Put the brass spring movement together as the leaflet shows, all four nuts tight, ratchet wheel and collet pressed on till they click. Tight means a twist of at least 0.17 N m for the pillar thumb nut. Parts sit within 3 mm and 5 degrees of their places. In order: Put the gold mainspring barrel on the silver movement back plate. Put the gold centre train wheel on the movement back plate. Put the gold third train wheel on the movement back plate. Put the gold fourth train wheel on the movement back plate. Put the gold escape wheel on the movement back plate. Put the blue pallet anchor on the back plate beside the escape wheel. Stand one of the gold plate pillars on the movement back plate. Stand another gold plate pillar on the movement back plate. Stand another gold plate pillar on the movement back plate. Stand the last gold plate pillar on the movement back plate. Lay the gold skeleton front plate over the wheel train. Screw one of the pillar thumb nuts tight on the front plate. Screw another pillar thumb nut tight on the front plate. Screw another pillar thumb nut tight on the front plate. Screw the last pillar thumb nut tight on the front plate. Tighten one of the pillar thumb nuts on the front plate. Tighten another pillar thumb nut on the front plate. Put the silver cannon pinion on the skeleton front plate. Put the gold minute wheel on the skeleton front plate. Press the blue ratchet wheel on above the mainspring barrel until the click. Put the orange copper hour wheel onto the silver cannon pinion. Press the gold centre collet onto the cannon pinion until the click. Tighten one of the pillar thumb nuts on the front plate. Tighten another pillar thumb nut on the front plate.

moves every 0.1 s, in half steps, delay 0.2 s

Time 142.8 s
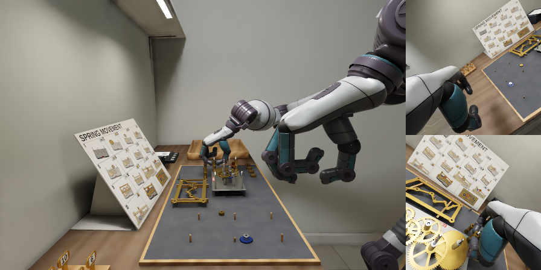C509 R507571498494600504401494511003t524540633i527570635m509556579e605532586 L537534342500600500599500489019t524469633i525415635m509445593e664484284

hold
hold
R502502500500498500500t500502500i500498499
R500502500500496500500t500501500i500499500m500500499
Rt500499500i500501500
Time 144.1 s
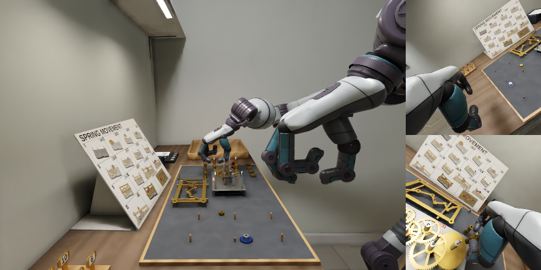C509 R507566498494600504401494509017t524531633i526582635m509554584e605530587 L537534342500600500599500489019t524469633i525415635m509445593e664484284

R461504552495482493500t500498500m500501505
R458532560495480491500t500502499 L500500502
R465540551495482493500
R480538529
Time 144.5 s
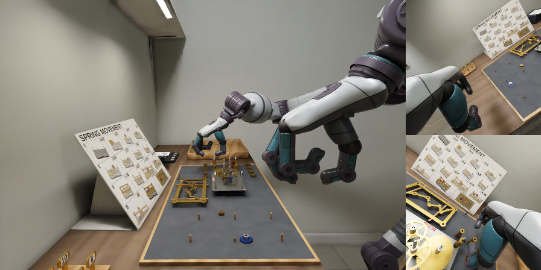C509 R500565506498600502400498498025t524526633i525589635m509554592e606526591 L537534342500600500599500489019t524469633i525415635m509445593e664484284

R493530511498496500500m500500501
hold
R500504500
hold
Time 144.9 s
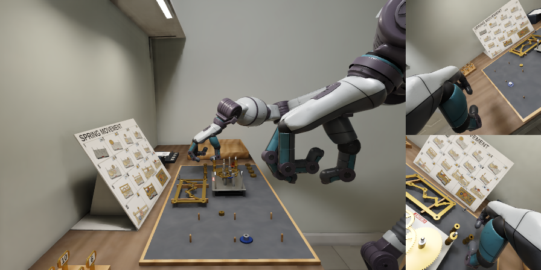C509 R498571510500600500400500493024t524527633i525589635m509555593e608527592 L537534342500600500599500489019t524469633i525415635m509445593e665484284

hold
hold
hold
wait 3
R500506500t500503500i500497500
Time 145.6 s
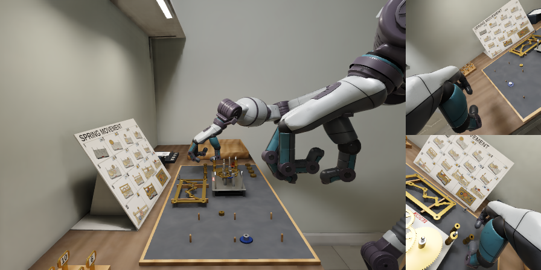C509 R498571510500600500400500493024t524527633i525589635m509555593e608527592 L537534342500600500599500489019t524469633i525415635m509445593e665484284

R500512498t500505500i501495500
R500518498
R500522500i501495500
R500524500i500495500
R500520500t500501500
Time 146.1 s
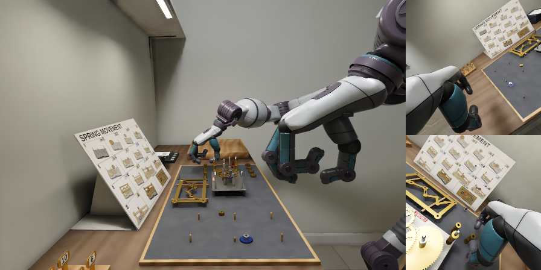C509 R498574509500600500400500493017t524532633i526584635m509555593e609529591 L537534342500600500599500489019t524469633i525415635m509445593e664484284

R500514500t500502500i500495500
R500508500t500503500i501495500
Rt500504500
Rt500504500i501495500
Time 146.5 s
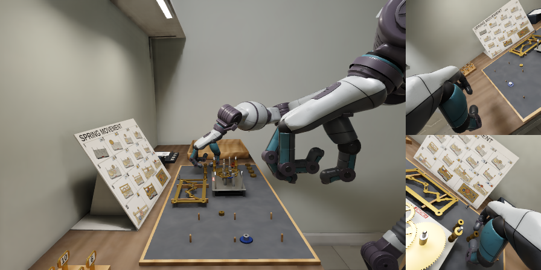C509 R498578509500600500400500493012t524534633i526579635m509555593e609530591 L537534342500600500599500489019t524469633i525415635m509445593e664484284

Rt500504500i500496501
Rt500503500i500496501
Rt500503500i500495500
Rt500504500i501494500
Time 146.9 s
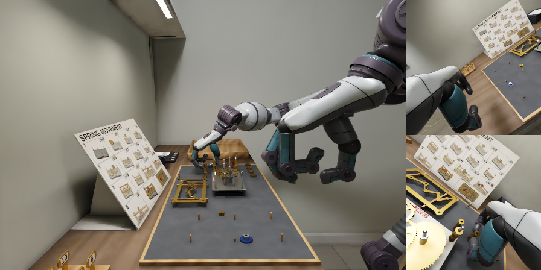C509 R498578509500600500400500493005t524538633i527573636m509555593e609530591 L537534342500600500599500489019t524469633i525415635m509445593e664484284

Rt500501499i500498499
Rt500504497i501496497m500500497
Rt501507496i502493495m500499496
R500498500t501508496
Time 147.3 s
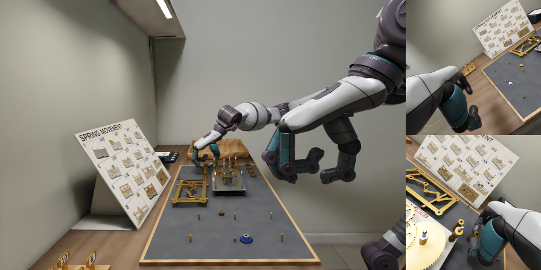C509 R498578509500600500400500493003t524539634i527571636m509555593e609530591 L537534342500600500599500489019t524469633i525415635m509445593e665484284

R500488500t500507497i501492496m500500496
R502474500t501508498i501491496m500500496
R502450500m500500496
R502432498t500505499i501493497m500500496
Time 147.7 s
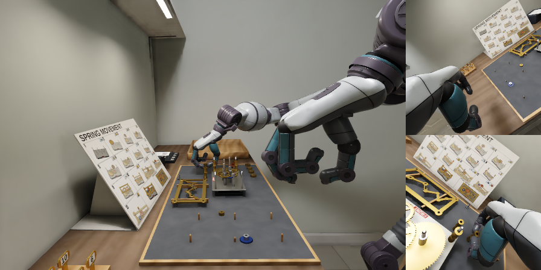C509 R498577510500600500400500493001t524541632i527571636m509554588e609529591 L537534342500600500599500489019t524469633i525415635m509445593e664484284

R503414494500498498500t500504499i501494497m500500496
R507406481500494498500t500502499i501495497m500500496
R518414457500484500500t501503499m500500497
R529434433500476500500m500501497
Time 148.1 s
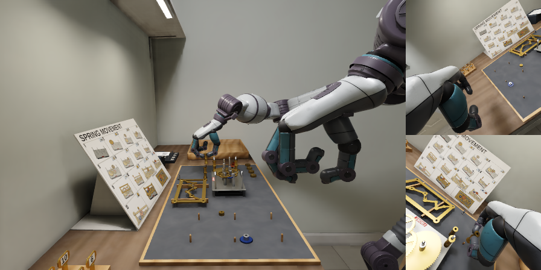C509 R498561509500600500400500492001t524541633i527571636m509554583e606522592 L537534342500600500599500489019t524469633i525415635m509445593e664484284

R537460418502470500500t501504498
R541482407500466498500t501505498i501494497m500501498
R543496403500464498500t500506498m500501499
R543500405500464498500t500507498i501492496
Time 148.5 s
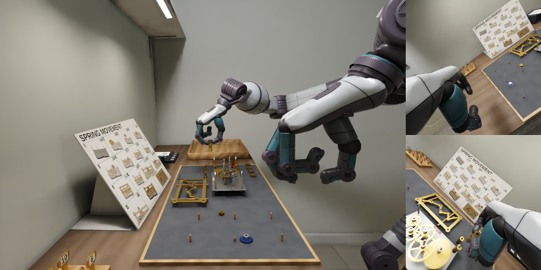C509 R505549494499600501404499473002t525540633i527570636m509555579e601519588 L538534342500600500599500489019t524469633i525415635m509445593e664484284

R545500403498464498500
R545500403498464500500t501508497i502491495
R545500405498464500500e472516458
R543502405500464498500
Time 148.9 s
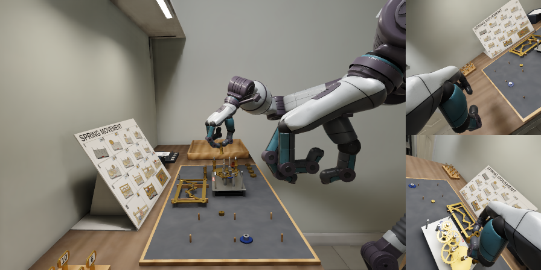C509 R515548473500600500414500449002t524541633i527570636m509556578e595521581 L537534342500600500599500489019t524469633i525415635m509445593e664484284

R540508412500466498500t501506498i501492496
R534516423498472500500t501505498i501493496
R522526453498482500500t501506498i501492496
R510528482t501507498i502492495
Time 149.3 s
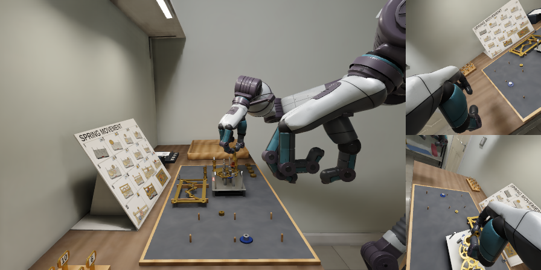C509 R524549453500600501430500428002t524541633i527570636m509556578e589524572 L537534342500600500599500489019t524469633i525415635m509445593e664484284

R502518500i502491495
hold
hold
Rt501505498i501494496
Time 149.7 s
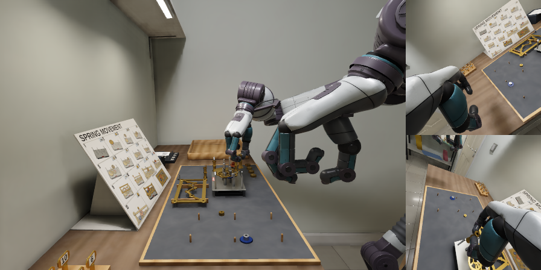C509 R526554449500600500434500425002t524541633i527570636m509556578e590526571 L537534342500600500599500489019t524469633i525415635m509445593e664484284

Rt501503499i501496497
hold
Rm500500501
hold
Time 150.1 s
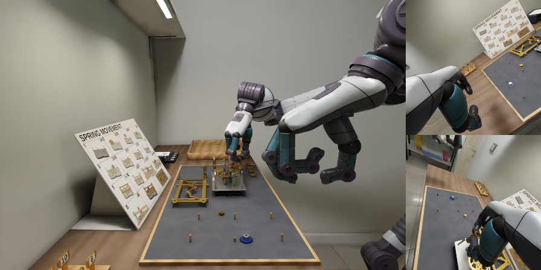C509 R526554449500600500434500425002t525541633i528571636m509556578e590526571 L537534342500600500599500489019t524469633i525415635m509445593e665484284

hold
R502502498498500502500
R505504495499500506500
R509504495497500508500
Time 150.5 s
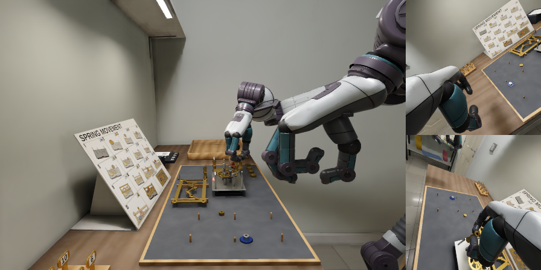C509 R526554449499600500434499425002t525541633i528571636m509556579e590526571 L537534342500600500599500489019t524469633i525415635m509445593e665484284

R507502495497500508500
R506502497499500506500
R504502497499500504500
R502504498
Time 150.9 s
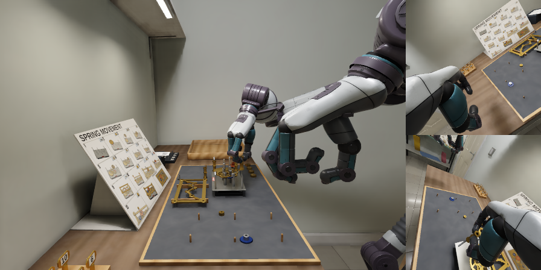C509 R527555448493600498434494425002t525541633i528571636m509556579e591528572 L538534342500600500599500489019t524469633i525415635m509445593e665484284

R500506500
R500508500500510500500
R500508500500520500500
R502508500500526500500i500495497
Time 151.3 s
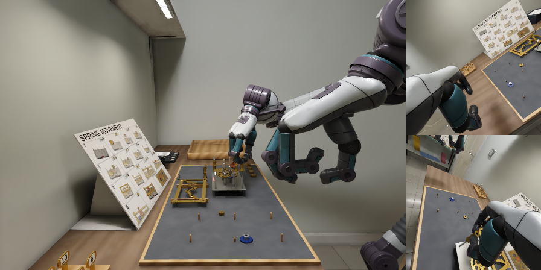C509 R527556448493600498432493427002t525541633i528571636m509556579e592529572 L537534342500600500599500489019t524469633i525415635m509445593e664484284

R502506498502526502500i500494497
R500506498502522502500t501504499
R500504500500518500500t500505499i501493497m500500499
R500502502500512500500t500504499i501494497
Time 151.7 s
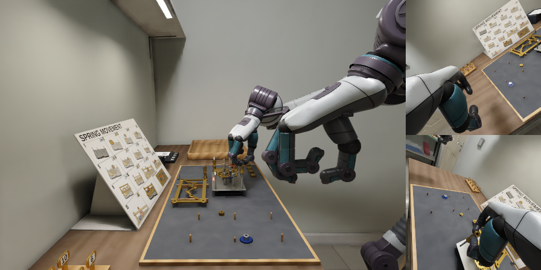C509 R527558447492600500420493440002t525540633i527570636m509556579e591531570 L538534342500600500599500489019t524469633i525415635m509445593e664484284

Rt500503499i501495498
hold
Rm500500501
hold
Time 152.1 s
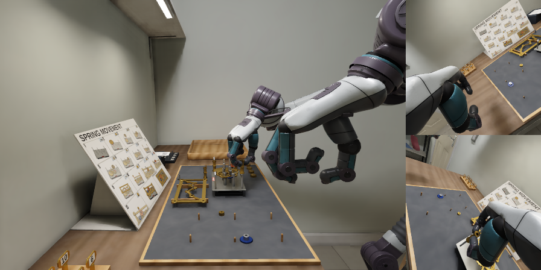C509 R527558448492600500417493445003t525540633i527570636m509556578e591532569 L537534342500600500599500489019t524469633i525415635m509445593e664484284

R500510500
R500522500
R500534500
R500538500
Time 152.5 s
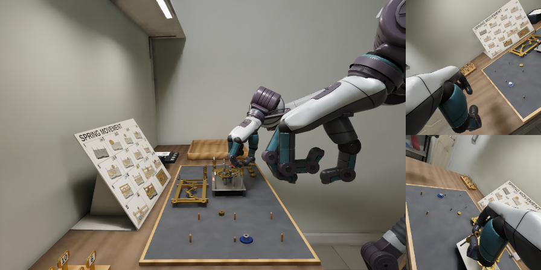C509 R527560448492600500417493445003t525540633i527570636m509556579e592533569 L537534342500600500599500489019t524469633i525415635m509445593e664484284

R500542500
R502542500
R502532500
R500520500t501504499i501495497
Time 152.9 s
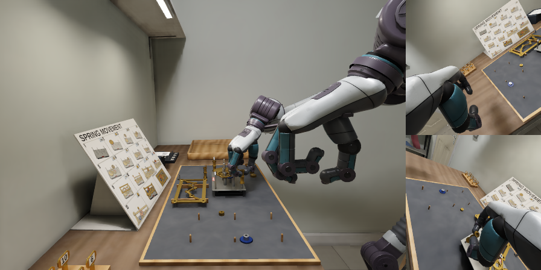C509 R527569447492600500417493445003t525540633i527570636m509556579e594537569 L537534342500600500599500489019t524469633i525415635m509445593e664484284

Ri501494496
Rt501505499
R502502500t501505498m500500499
hold
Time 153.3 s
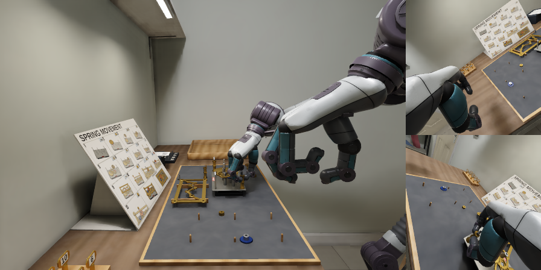C509 R527571447492600500417493445002t525540633i527570636m509556579e595538569 L537534342500600500599500489019t524469633i525415635m509445593e665484284

Rt500504499i501495497
Rt500505499i501494497
Ri502493496
Rt501506498i501492496
Rt501505498i501493497 L500498500t500502500i500498500
Rt500502499i500498499 L500486500t500504500i499496500
